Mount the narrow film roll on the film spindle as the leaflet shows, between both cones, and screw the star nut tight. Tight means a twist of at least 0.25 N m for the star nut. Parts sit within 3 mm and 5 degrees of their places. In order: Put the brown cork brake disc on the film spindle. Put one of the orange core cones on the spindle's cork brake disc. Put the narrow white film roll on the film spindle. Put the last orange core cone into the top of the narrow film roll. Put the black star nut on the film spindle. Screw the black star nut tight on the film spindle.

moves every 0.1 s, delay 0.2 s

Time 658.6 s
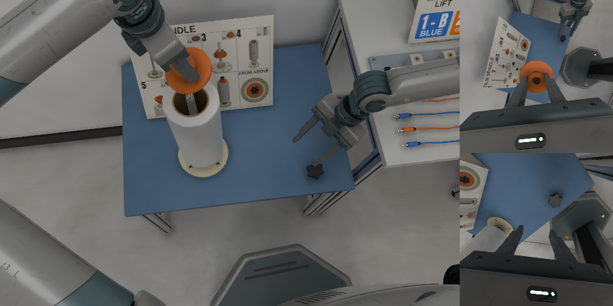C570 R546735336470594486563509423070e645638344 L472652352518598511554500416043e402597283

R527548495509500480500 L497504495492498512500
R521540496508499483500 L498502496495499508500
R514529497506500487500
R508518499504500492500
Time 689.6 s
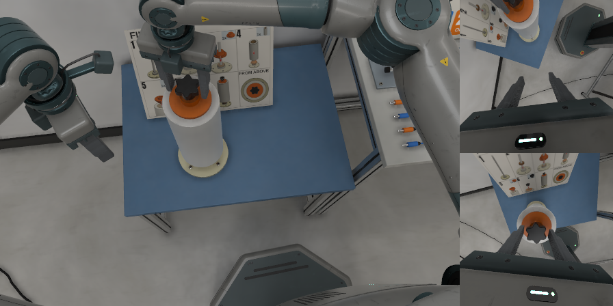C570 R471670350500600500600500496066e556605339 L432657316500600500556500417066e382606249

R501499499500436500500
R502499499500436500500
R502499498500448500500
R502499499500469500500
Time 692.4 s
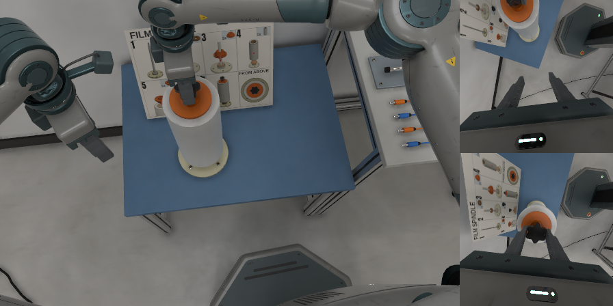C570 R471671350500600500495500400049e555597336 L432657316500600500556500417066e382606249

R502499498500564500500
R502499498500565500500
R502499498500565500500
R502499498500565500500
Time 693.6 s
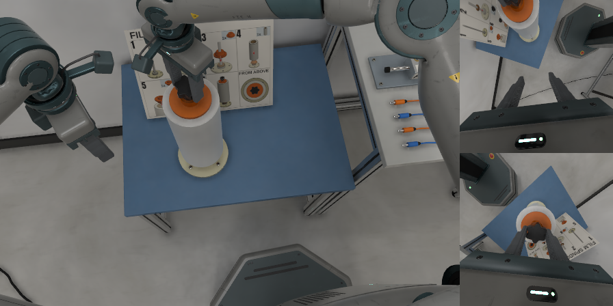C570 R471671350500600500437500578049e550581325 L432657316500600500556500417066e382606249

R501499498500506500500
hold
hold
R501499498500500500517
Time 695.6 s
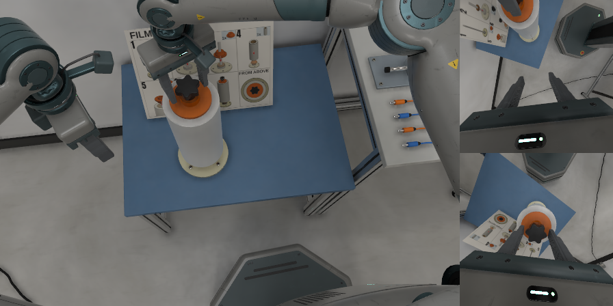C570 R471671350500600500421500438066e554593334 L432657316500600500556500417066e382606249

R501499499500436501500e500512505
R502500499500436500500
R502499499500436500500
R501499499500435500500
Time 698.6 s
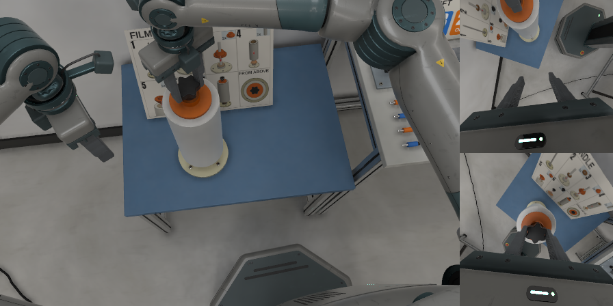C570 R471671350500600500587500550049e555606340 L432657316500600500556500417066e382606249

R501499499500563500500
R502499499500563500500
R502499499500563500500
R502499499500563500500
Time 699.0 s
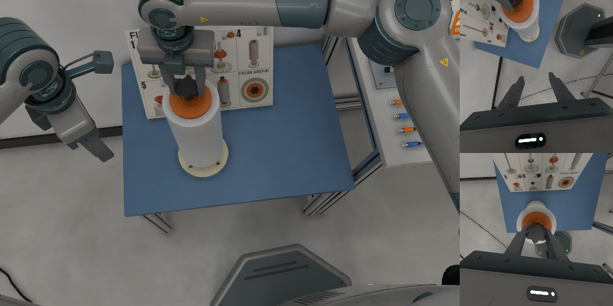C570 R471671350500600500597500474049e555604339 L432657316500600500556500417066e382606249

R502499499500563500500
R502499499500563500500
R502499499500563500500e496488494
R502499499500563500500
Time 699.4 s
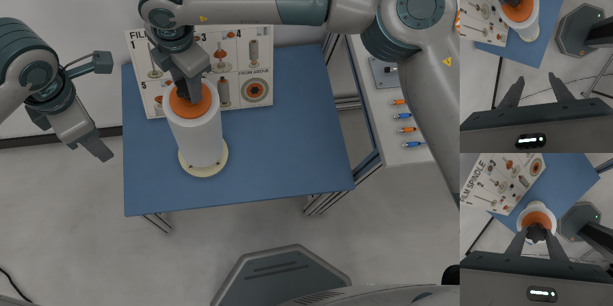C570 R471671350500600500558500419049e555601338 L432657316500600500556500417066e382606249

R502499499500563500500
R502499499500563500500
R502499498500563500500
R502499498500563500500
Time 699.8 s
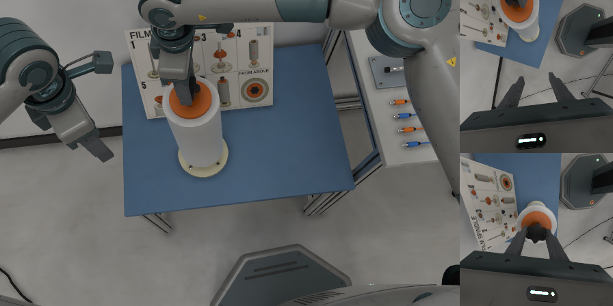C570 R471671350500600500484500401049e555596336 L432657315500600500556500417066e382605249

R502499498500563499500
R502499498500563499500e491488489
R502499498500562500500
R502499498500562500500
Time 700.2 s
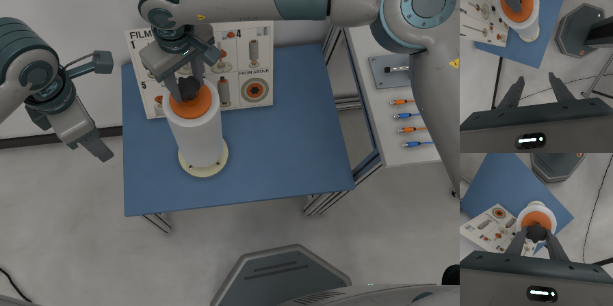C570 R471671350500600500413500450049e554590333 L432657316500600500556500417066e382606249

R502499498500563500500
R502499498500561500500
R501499498500543500500
R501499498500523500500
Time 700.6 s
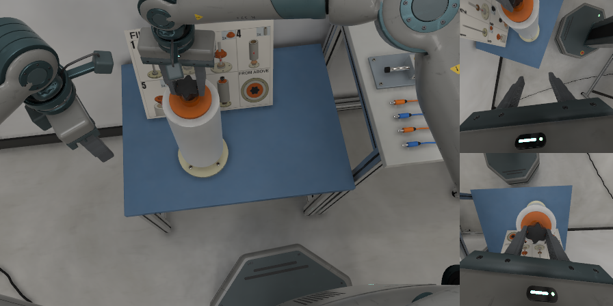C570 R471671350500600500403500525049e552585329 L432657316500600500556500417066e382606249

hold
hold
hold
R502498499500503500521
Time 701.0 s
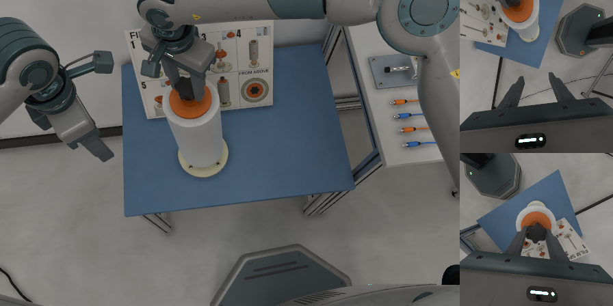C570 R471671350500600500413500550049e551584328 L432657316500600500556500417066e382606249

hold
hold
R501499499
R501498499500500500500
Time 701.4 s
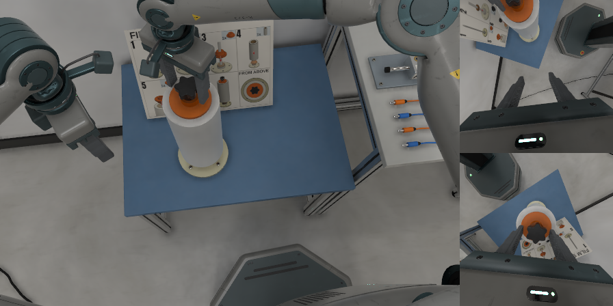C570 R471671350500600500415500552070e551584328 L432657315500600500556500417066e382606249

R501491499
R502480499
R505465499
R510455500e506481491
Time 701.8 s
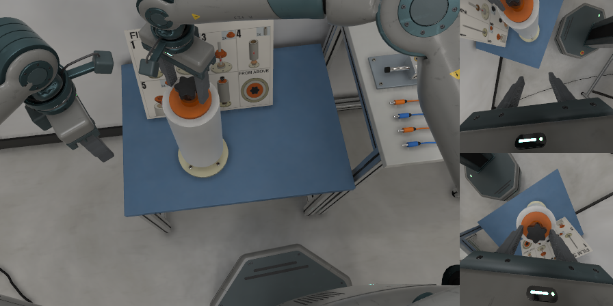C570 R471669350500600500415500552070e552583327 L432657316500600500556500417066e382606249

R523456502
R536464503
R539475503
R533484503
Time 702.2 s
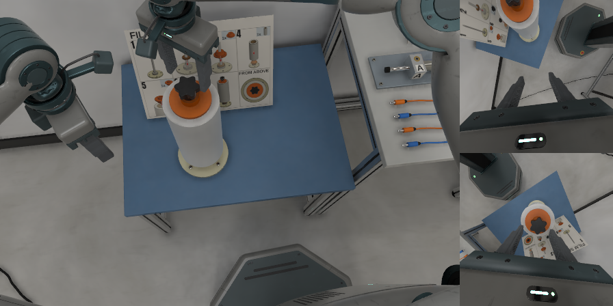C570 R474657351500600500415500552070e555576325 L432657315500600500556500417066e382606249

R520491501
hold
hold
hold
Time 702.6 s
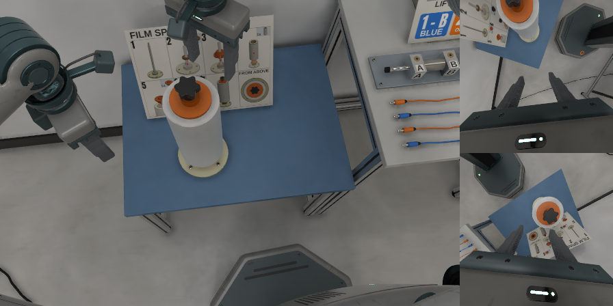C570 R485650352499600500415499552070e566570326 L432657316500600500556500417066e382606249

hold
hold
hold
hold
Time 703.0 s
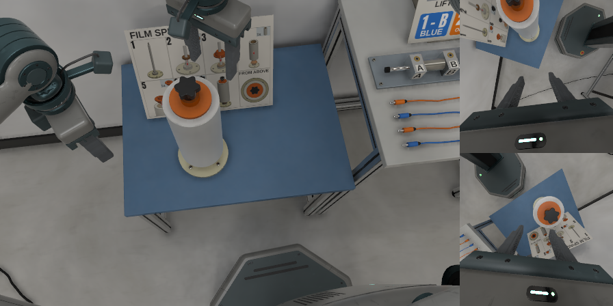C570 R486650352500600500415500552070e567570326 L432657316500600500556500417066e382606249

hold
hold
hold
hold
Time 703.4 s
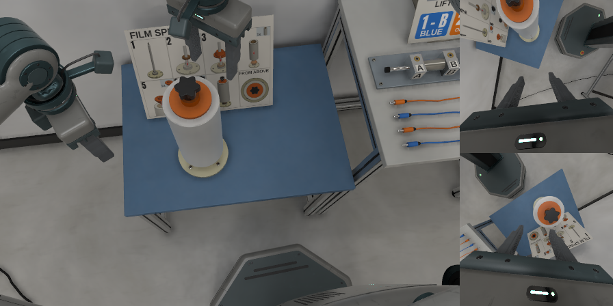C570 R486650352500600500415500552070e567570326 L432657316500600500556500417066e382606249

hold
hold
hold
hold
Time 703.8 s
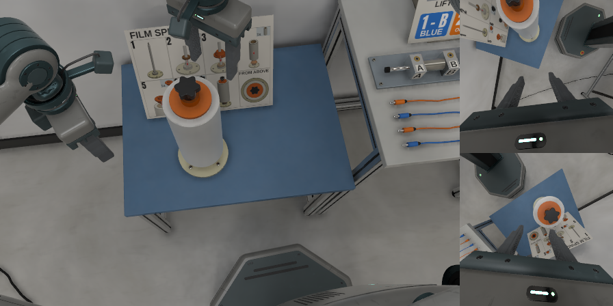C570 R486650352500600500415500552070e567570326 L432657316500600500556500417066e382606249

done
